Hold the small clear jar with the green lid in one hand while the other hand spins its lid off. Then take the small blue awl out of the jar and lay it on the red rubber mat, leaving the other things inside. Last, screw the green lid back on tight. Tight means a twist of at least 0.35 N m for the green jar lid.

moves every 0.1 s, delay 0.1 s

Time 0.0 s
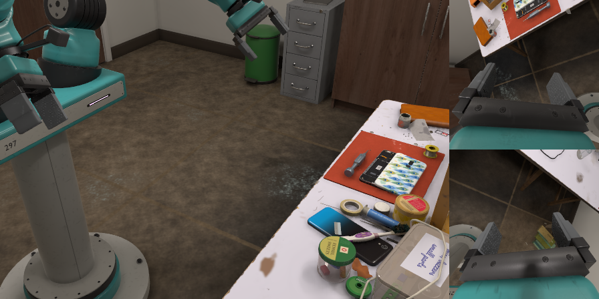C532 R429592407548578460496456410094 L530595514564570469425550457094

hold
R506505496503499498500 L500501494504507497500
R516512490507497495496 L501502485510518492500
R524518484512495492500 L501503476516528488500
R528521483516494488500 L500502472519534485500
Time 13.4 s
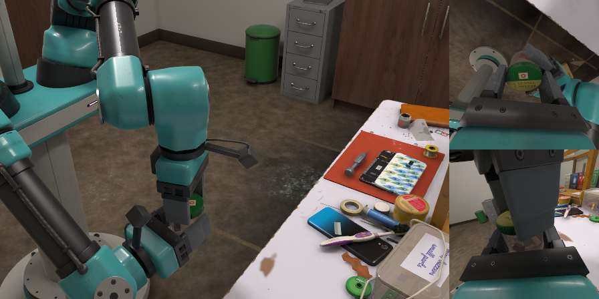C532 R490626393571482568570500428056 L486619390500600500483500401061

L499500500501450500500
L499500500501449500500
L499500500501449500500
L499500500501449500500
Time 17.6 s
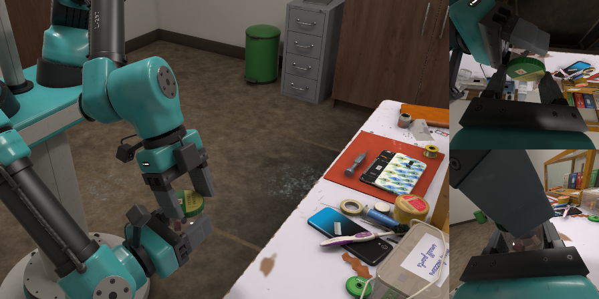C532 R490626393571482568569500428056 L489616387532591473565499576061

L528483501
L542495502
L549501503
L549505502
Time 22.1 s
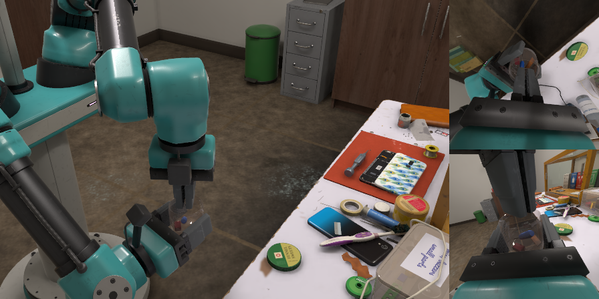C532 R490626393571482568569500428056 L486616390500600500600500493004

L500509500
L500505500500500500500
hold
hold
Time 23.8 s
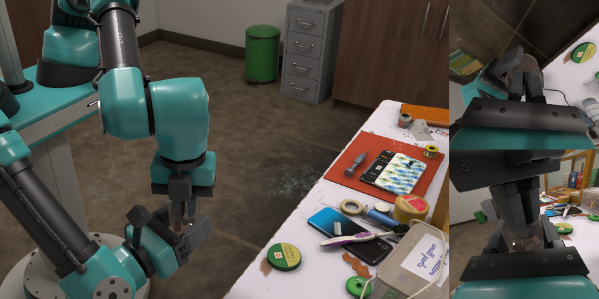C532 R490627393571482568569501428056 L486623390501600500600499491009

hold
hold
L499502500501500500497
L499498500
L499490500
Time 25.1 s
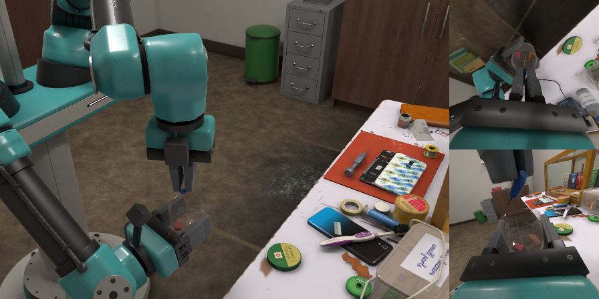C532 R490626393571482568569500428056 L486607390501600500600499491008

L513501511500501500500
L526502523501502499500
L538502534502506496500
L544503540503511493500
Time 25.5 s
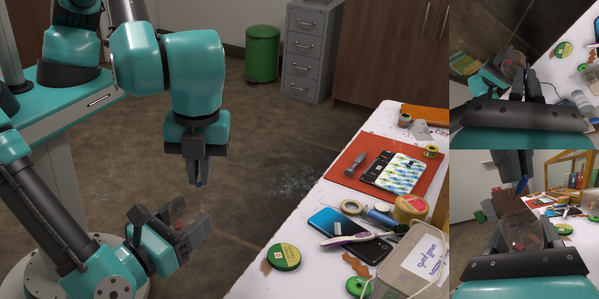C532 R490626393571482568569500428056 L494608396502600501599498488008

L549504544504515491500
L549506545505519490500
L549508545506523489500
L548510544506525489500
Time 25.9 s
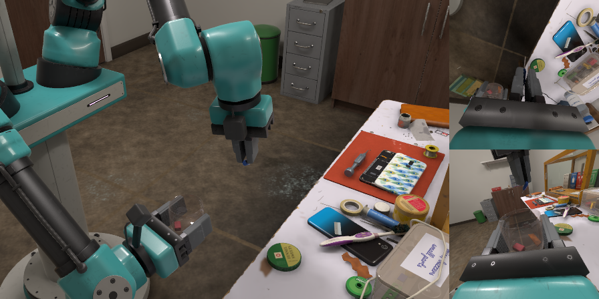C532 R490626393571482568569500428056 L515610415517598505592486463008

L548510545507528489500
L548510544507530489500
L548510544507531490500
L547510543507531491500
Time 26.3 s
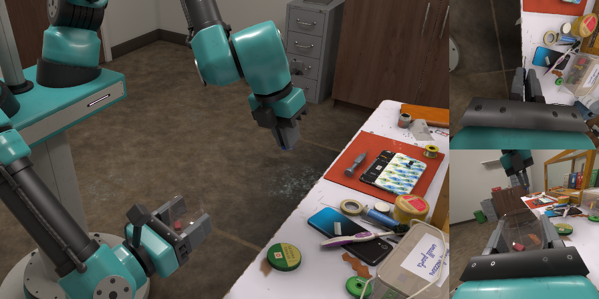C532 R490626393571482568569500428056 L536615435535594504565479427008

L547510543507531491500
L546510542506530491500
L547511543506529492500
L547511543506527492500
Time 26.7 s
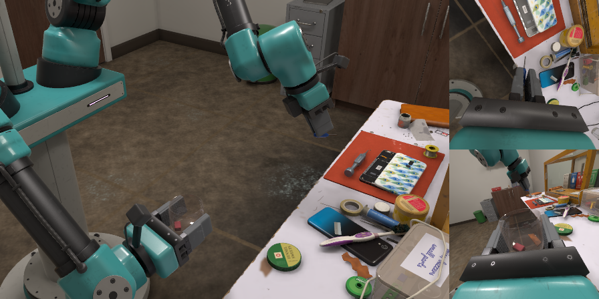C532 R490626393571482568569500428056 L557619454547588495522483404008

L547510543506524492500
L547510544506522492500
L545514542506519492500
L543519540505515493500
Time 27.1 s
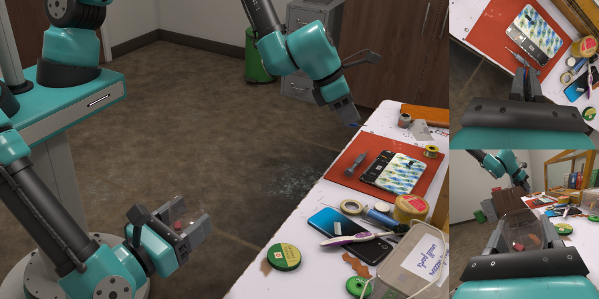C532 R490626393571482568569500428056 L577624473553584486485492401008

L538529535504511495500
L531536529503508497500
L523538521
L517534516
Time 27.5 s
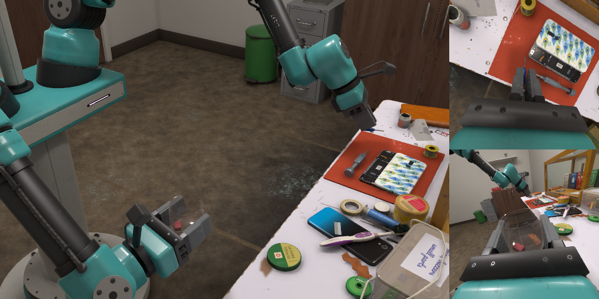C532 R490626393571482568569500428056 L592637487556581482470500405008

L509525507
L503517503500500500514
L500507500
L500502500
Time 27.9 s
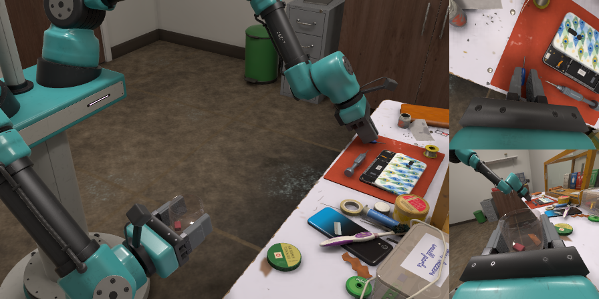C532 R490626393571482568569500428056 L595647490556581482469500405018

hold
L500498500
L498485499
L494471497500499500518
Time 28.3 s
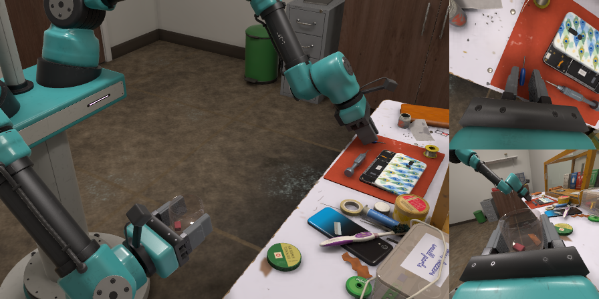C532 R490626393571482568569500428056 L595646490556581482470500405022

L490462486497496500500
L485462474494492501525
L479469464488485504500
L473477456483478508511
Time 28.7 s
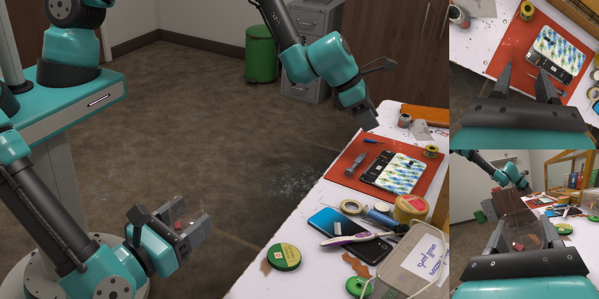C532 R490626393571482568569500428056 L590630482556580481479492403050

L469489453480471511500
L465497448477465513504
L465503449476461515500
L464503447474457516503
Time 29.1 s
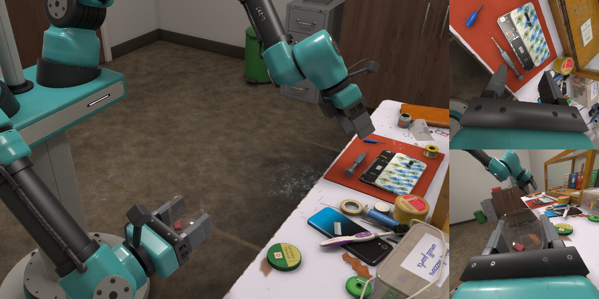C532 R490626393571482568569500428056 L576626461551583479527462412060

L463503447474454516500
L465502450475453516504
L464502449476452517500
L464503448476452517504
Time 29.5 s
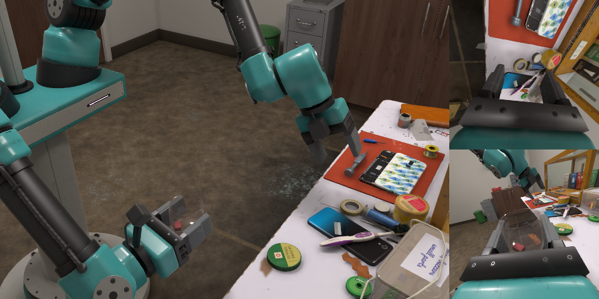C532 R490626393571482568569500428056 L560628438545587479582451470067

L463503446477453517500
L464502447478456516504
L464502447480460515500
L464504448482465514500
